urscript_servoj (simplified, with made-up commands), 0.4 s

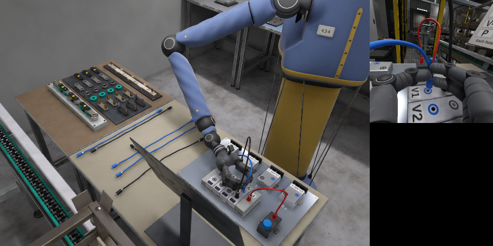R joints 28 65 -77 106 24 13 140, 712 -244 102, 70 71 -10, 71 -70 7, 0, tips 0 -12 158, 15 6 160, -15 13 161. Torso joints 870. Base. Camera 1529 -247 1087, -73 -23 -65, -31 95 2
servoj([0.4934, 1.1300, -1.3385, 1.8553, 0.4216, 0.2210, 2.4353])
rq_move(255)
set_thumb([0.000, -0.012, 0.158])
set_index([0.015, 0.006, 0.160])
set_middle([-0.015, 0.013, 0.161])
set_torso([0.870])
set_base([0.000, 0.000, 0.0000])

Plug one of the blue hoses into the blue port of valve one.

servoj([0.4796, 1.1130, -1.3384, 1.8263, 0.4287, 0.2383, 2.4309])
set_thumb([0.000, 0.007, 0.146])
set_index([0.015, -0.009, 0.150])
set_middle([-0.015, -0.006, 0.150])
set_base([0.000, 0.000, -0.0002])
